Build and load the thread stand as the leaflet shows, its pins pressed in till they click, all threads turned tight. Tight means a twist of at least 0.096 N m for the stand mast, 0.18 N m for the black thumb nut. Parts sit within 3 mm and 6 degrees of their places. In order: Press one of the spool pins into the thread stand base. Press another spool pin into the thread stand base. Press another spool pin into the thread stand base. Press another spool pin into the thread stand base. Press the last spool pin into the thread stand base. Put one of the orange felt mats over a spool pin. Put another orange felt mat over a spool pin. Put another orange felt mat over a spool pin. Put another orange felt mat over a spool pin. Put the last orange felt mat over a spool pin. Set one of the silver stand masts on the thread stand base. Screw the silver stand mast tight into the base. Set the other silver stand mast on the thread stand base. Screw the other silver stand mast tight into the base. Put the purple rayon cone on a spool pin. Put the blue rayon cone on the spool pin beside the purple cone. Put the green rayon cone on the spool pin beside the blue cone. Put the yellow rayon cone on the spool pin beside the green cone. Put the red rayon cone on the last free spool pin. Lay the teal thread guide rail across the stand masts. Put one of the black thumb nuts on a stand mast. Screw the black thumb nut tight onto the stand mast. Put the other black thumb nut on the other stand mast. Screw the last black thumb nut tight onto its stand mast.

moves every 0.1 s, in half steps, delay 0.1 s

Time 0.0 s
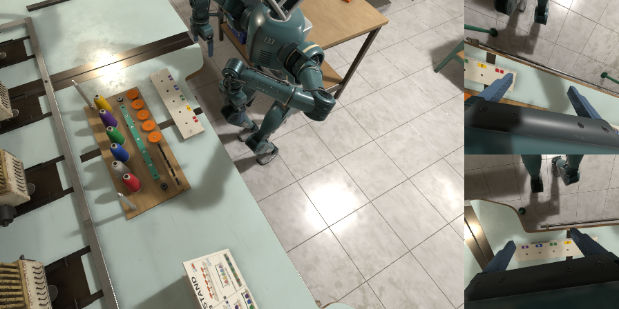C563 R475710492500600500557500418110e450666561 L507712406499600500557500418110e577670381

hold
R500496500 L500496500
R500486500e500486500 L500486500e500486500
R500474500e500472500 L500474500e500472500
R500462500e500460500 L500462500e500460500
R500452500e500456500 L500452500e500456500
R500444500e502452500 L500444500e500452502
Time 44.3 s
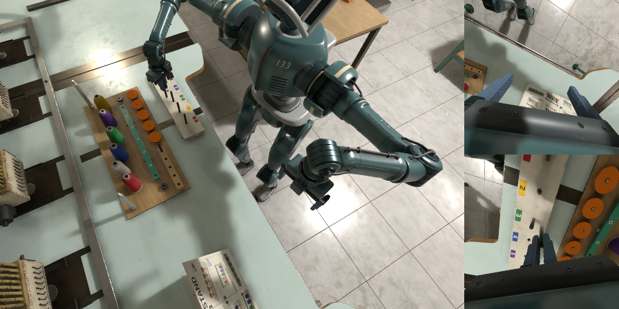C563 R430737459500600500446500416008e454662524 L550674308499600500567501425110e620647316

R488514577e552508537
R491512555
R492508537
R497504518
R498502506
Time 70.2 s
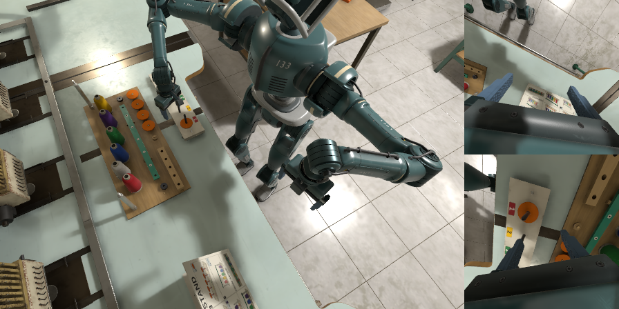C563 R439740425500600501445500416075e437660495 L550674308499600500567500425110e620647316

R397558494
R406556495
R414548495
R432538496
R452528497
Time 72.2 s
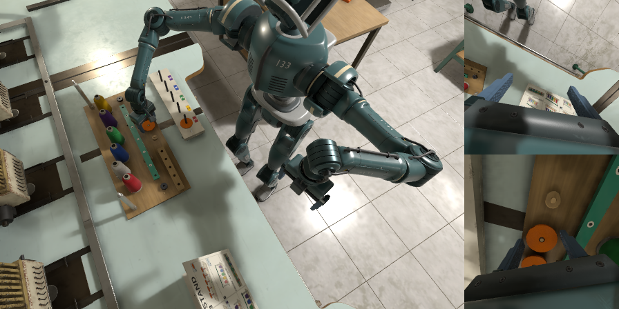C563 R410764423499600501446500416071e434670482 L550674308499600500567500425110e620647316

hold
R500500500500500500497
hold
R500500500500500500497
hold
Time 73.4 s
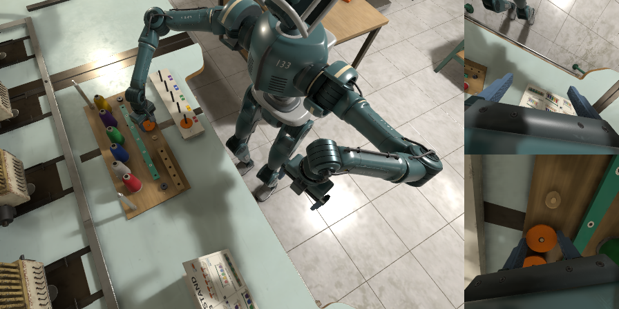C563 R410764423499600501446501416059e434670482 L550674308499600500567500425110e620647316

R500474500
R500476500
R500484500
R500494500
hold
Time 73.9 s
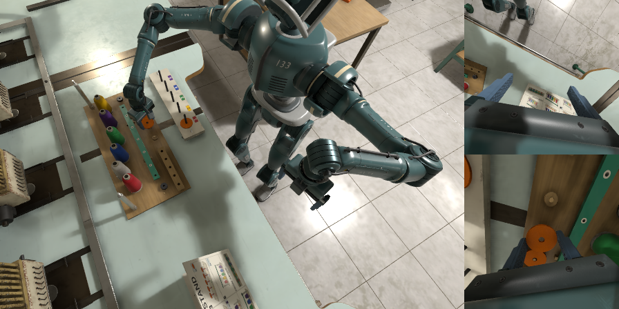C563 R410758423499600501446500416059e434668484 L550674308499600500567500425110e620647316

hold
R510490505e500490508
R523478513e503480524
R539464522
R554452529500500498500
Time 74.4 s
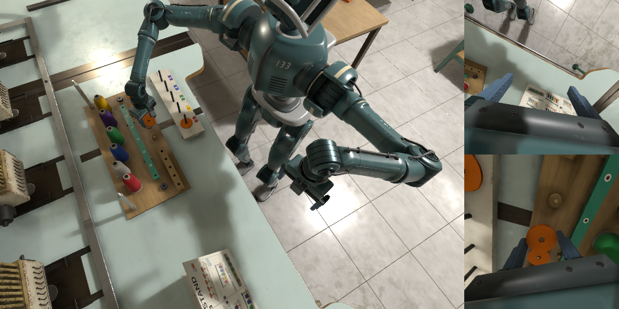C563 R414754425499600501446500416059e435665488 L550674308499600500567501425110e620647316

R566438534
R574432538
R578434542
R581444543
R578468542
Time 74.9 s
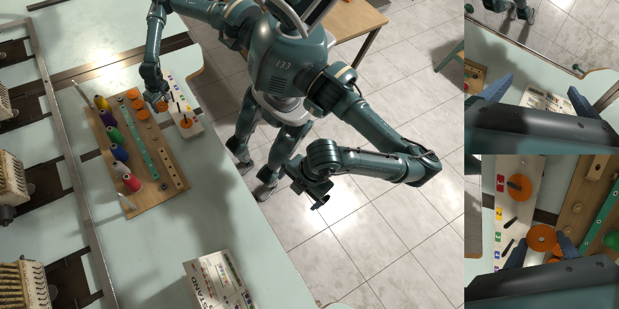C563 R433738435500600500446500416059e441660506 L550674308499600500567501425110e620647316

R572496538
R554512529
R535514518
R517510509
hold
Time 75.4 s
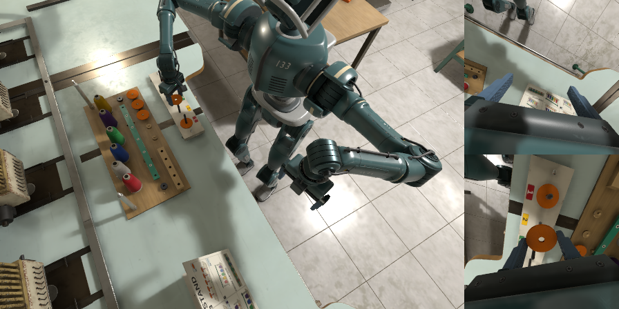C563 R445739442500600500446500416059e446662513 L550674308499600500567501425110e620647316

hold
hold
R500514498
R502528498
R502536500
R500536500e491500488
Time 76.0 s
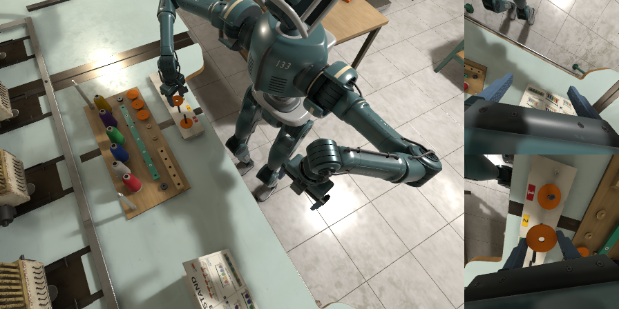C563 R445743442500600501446501416059e445663511 L550674308499600500567500425110e620647316

R500546500
R500558500
R500566502
R500560500
R500546500
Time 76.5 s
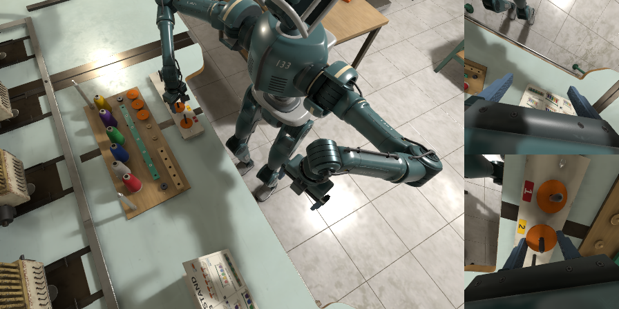C563 R445757442500600501446501416059e442666506 L550674308499600500567500425110e620647316

R500530500
R500514500
hold
R500502500
hold
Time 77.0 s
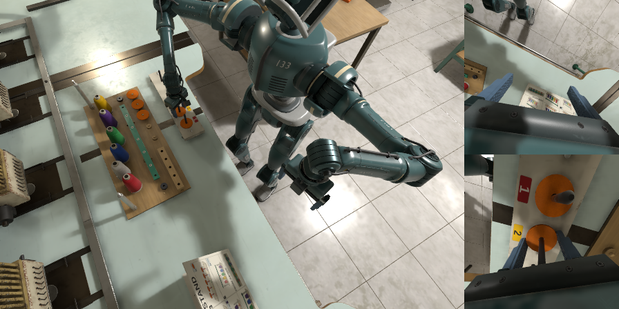C563 R445762442500600501446500416059e441667504 L550674308499600500567501425110e620647316

R500502500500500500513
hold
hold
hold
R500498500
R500486500
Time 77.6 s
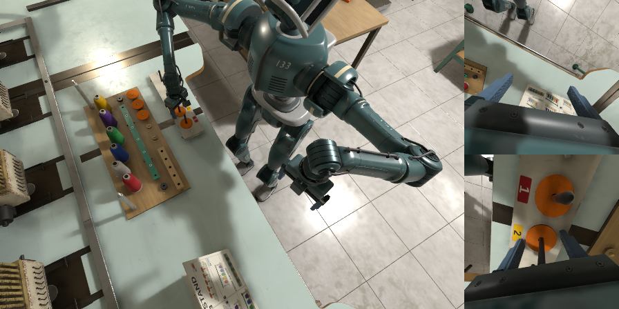C563 R445762442500600500446500416072e441667504 L550674308499600500567501425110e620647316

R500466500
R500438500
R500416500500500500503
R494400498
R484400499502502500500
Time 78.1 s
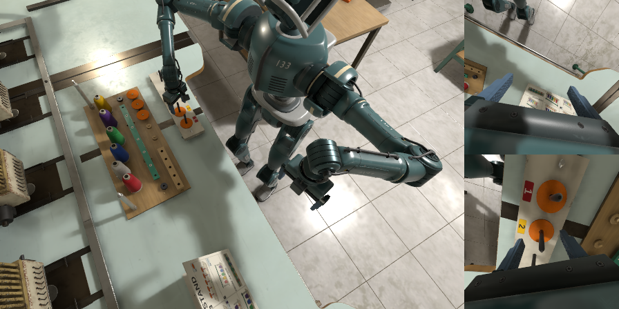C563 R445748442500600500446500416075e445663511 L550674308499600500567501425110e620647316

R450438497502516500500
R416484495500530500500e489488487
R397526492500538500500
R395548492500536500500
R397560494500534500500
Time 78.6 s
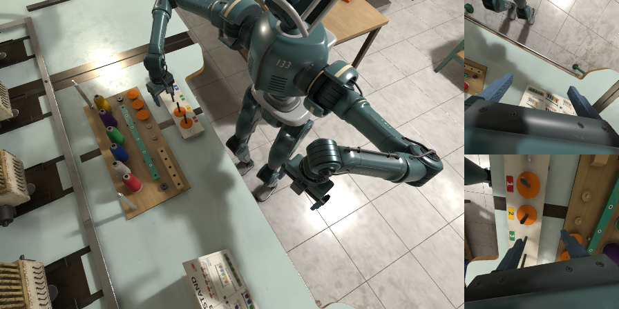C563 R428740440500600501429501429075e442661507 L550674308499600500567500425110e620646316

R399560492500534500500
R407556493500532502500
R420548495500528502500
R442536495500520502500e486510461
R462524496500512500500
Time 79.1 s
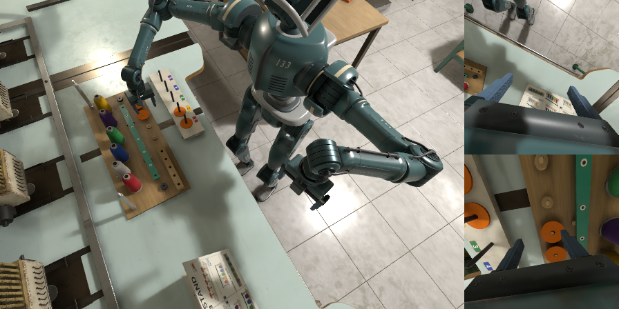C563 R406753439500600501414501449075e438665497 L550674308499600500567500425110e620646316

R480512497500506502500
hold
hold
R500500502
hold
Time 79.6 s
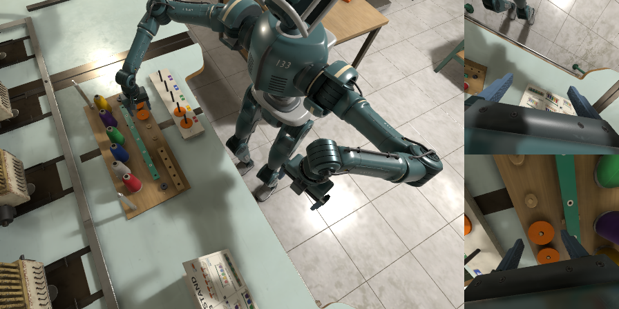C563 R401756438500600501411500455075e436666493 L550674308499600500567501425110e620646316

hold
R500514502
R500530502498500500500
R500538502
R500532500
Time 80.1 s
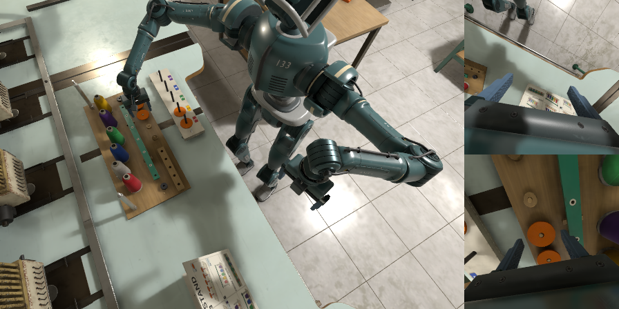C563 R401761439500600501411500455075e436668492 L550674308499600500567500425110e620646316

R500520500
hold
hold
R500500500500500500497
R500500500500500500496
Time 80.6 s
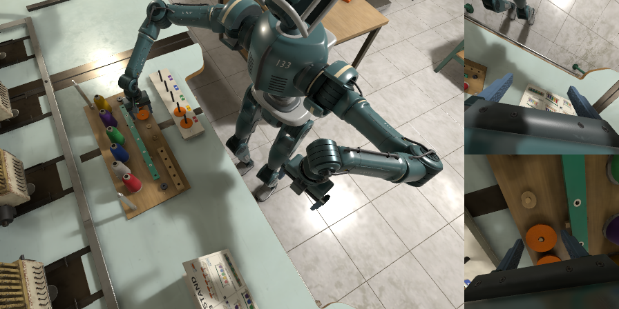C563 R401764439500600501411500454073e436669491 L550674308499600500567500425110e620646316

hold
R500500500500500500497
hold
R500500500500500500497
hold
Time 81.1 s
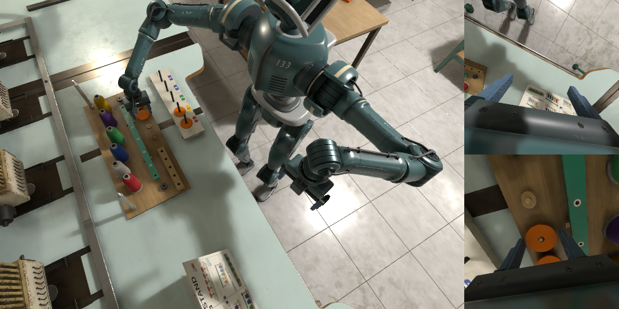C563 R401764439500600501411500454065e436669491 L550674308499600500567500425110e620646316

R500500500500500500497
hold
R500500500500500500497
hold
R500500500500500500497
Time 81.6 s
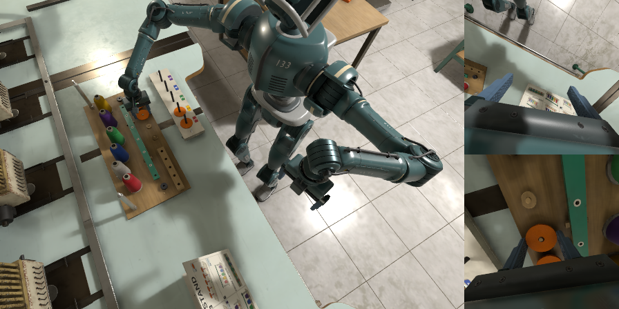C563 R401764439500600501411500454057e436669491 L550674308499600500567500425110e620646316

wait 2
R500498500
R500488500
R500478500
R500472500
R500476500
R500484500
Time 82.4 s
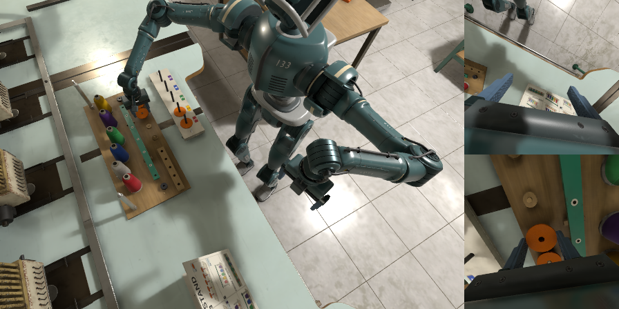C563 R401759439500600501411500454057e436667493 L550674308499600500567500425110e620646316

hold
hold
hold
R510490505500496500500
R523478513500490500500
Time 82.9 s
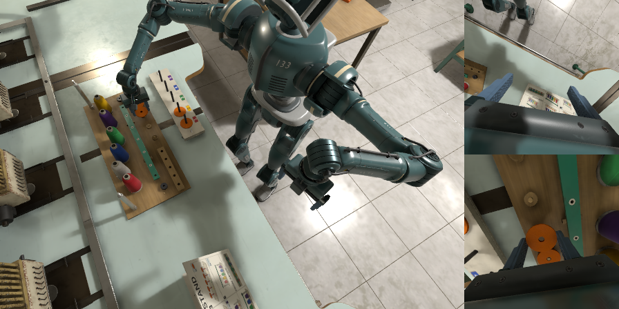C563 R401758439500600501411500454057e437666493 L550674308499600500567500425110e620646316

R539462522500484500500
R554450529500478500500
R566436536502472500500
R574430542502468498500
R581434545502466498500
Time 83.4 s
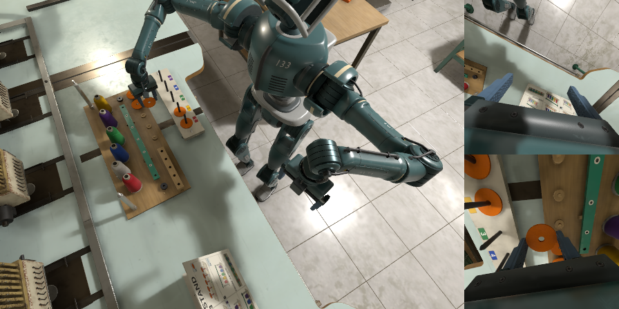C563 R416744447500600501423500436057e444662510 L550674308499600500567501425110e620646316

R583448547500466498500
R579474544500468500500
R570498540502470500500
R552512529502476498500
R535514520502484498500
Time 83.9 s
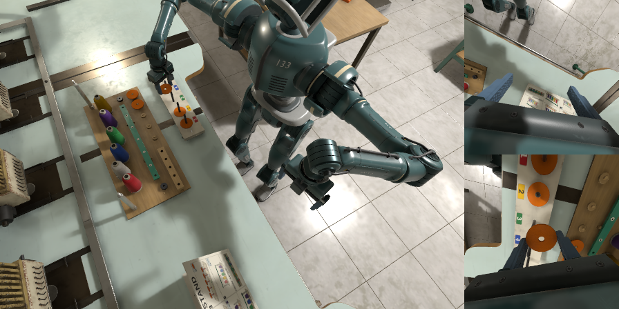C563 R434738457499600501443500418057e456662525 L550674308499600500567501425110e620646316

R517510509
R506504504
hold
hold
R500514500
R500528500498500500500
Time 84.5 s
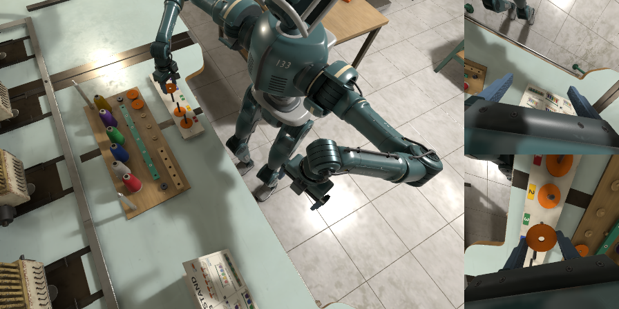C563 R436739459500600501445501416057e456662526 L550674308499600500567500425110e620646316

R500536500
R500538500
R500548500
R500558500
R500564500
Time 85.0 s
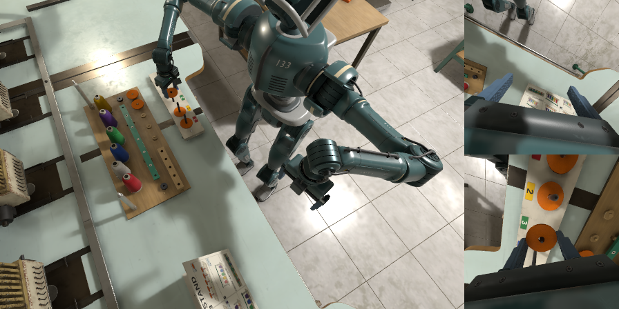C563 R436748459500600501445500416057e454662524 L550674308499600500567500425110e620646316

R500562500
R500546500
R500530500
R500514500
hold
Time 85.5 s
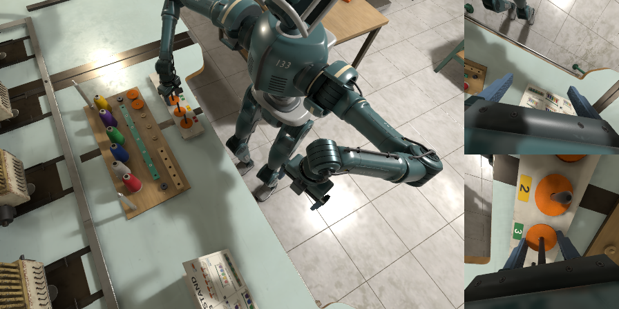C563 R436762459500600501445501416057e450665518 L550674308499600500567500425110e620646316

R500502500
hold
R500502500500500500513
hold
hold
hold
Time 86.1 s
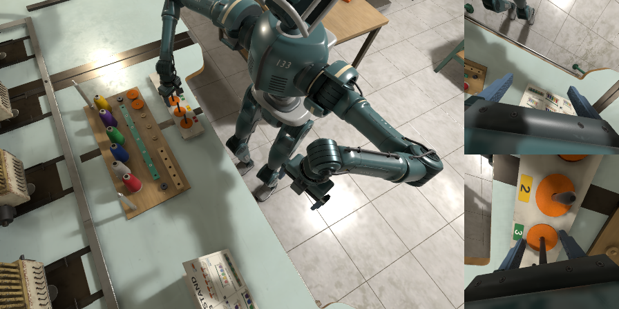C563 R437762459500600501446501416070e450665518 L550674309499600500567501425110e620646316

R498500500
R498486500
R498466500
R500440498
R500420500
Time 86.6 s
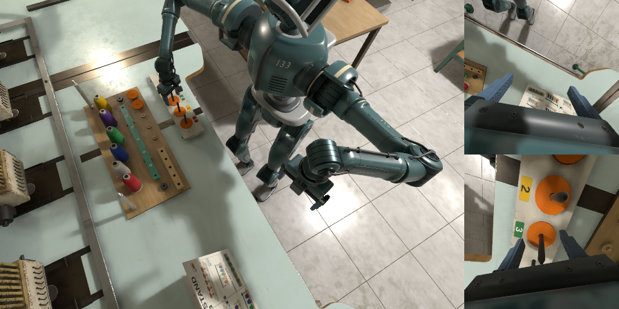C563 R436756459500600501445501416070e452664521 L550674308499600500567500425110e620646316

R496400500
R488398499500500500504
R454436495
R415486493
R395530490
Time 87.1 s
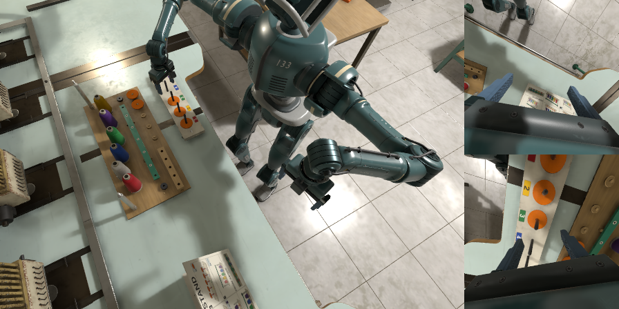C563 R430737458500600500445500416074e456661526 L551674309499600500567501425110e620646316

R393550490
R397558492
R399558492e454508436
R409552491
R419544493
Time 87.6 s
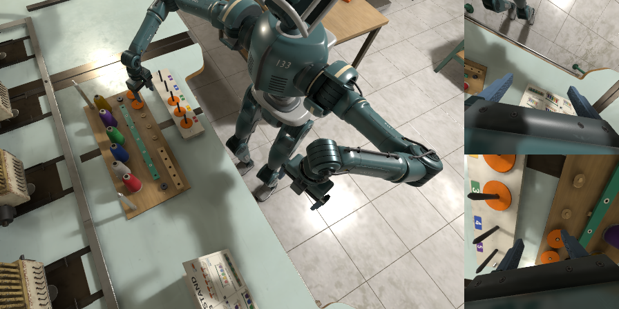C563 R403750456500600501445501416074e445664511 L550674309499600500567500425110e620646316

R442534495
R462524496
R480512497
hold
hold
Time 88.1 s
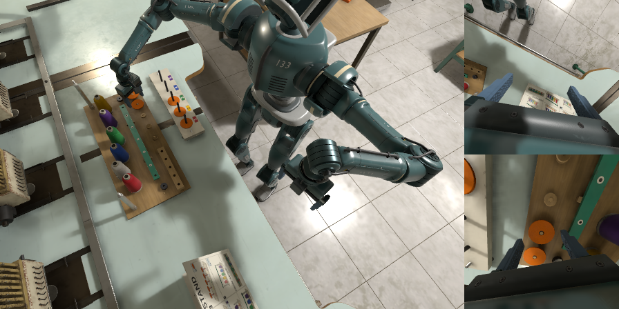C563 R392756455500600501445501416074e439667500 L550674308499600500567500425110e620647316

hold
R502514502
R502530500
R502538500
R500532500
R500520500
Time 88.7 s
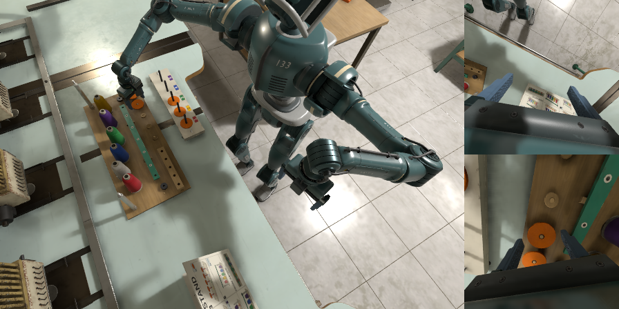C563 R392762455500600501445501416074e439669498 L550674308499600500567500425110e620647316

hold
hold
R500498500500500500497
R500500500500500500496
R500500500
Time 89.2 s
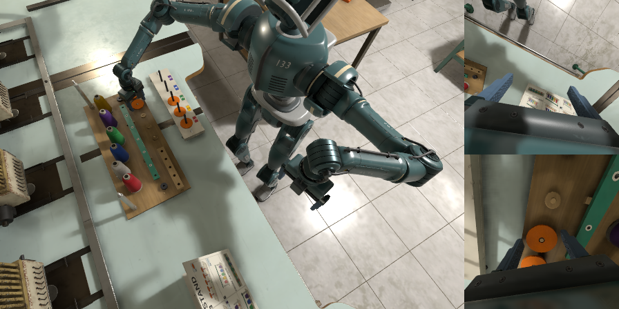C563 R392764455500600501446501416072e439670498 L550674308499600500567500425110e620646316

R500500500500500500497
hold
R500500500500500500497
hold
R500500502500500500497
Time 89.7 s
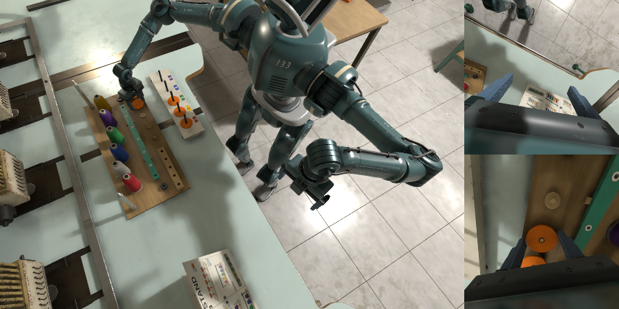C563 R392764455500600501446501416064e439670498 L550674308499600500567500425110e620646316

hold
R500500500500500500497
hold
R500500500500500500497
R500500500
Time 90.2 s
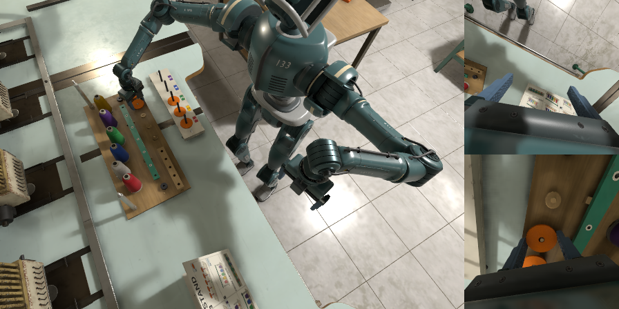C563 R392764455500600501446501416058e439670498 L550674308499600500567500425110e620646316

hold
R500498500
R500488500
R500478500
R500474500
R500476500
R500484500
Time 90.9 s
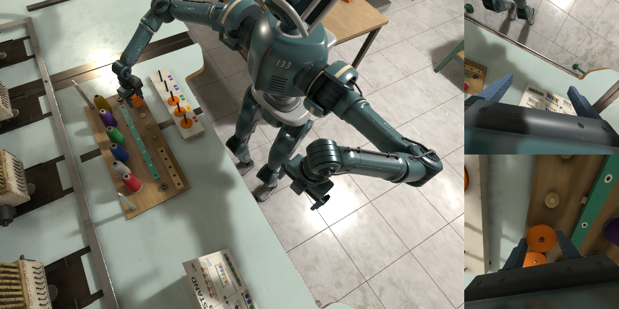C563 R393759455500600501446501416058e439668500 L550674308499600500567500425110e620646316

R500494500
hold
hold
R510492505
R523480513
R539464524
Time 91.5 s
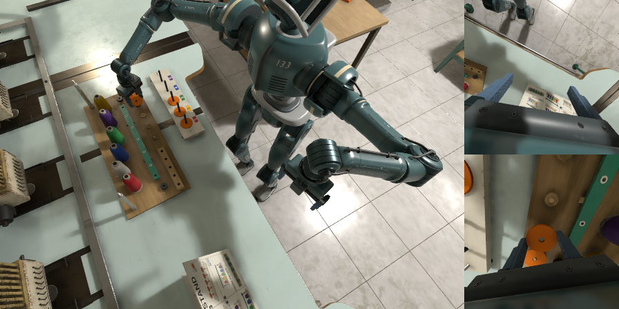C563 R393758455500600501446501416058e440667501 L550674308499600500567500425110e620647316

R552452531
R564440538
R573432542
R579434546
R581444547
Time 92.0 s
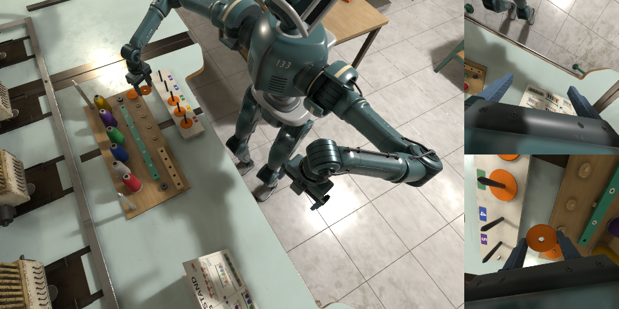C563 R409743464499600501445500416058e453662522 L550674308499600500567501425110e620646316

R577470546
R570496540
R552512531
R533514520e525502517
R517510509e512504507
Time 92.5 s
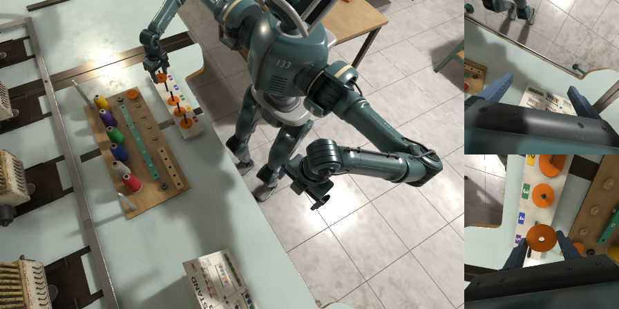C563 R426738474499600501445500416058e466661533 L550674309499600500567501425110e620647316

Re504504502
R500500500
hold
R500502500
R500514500
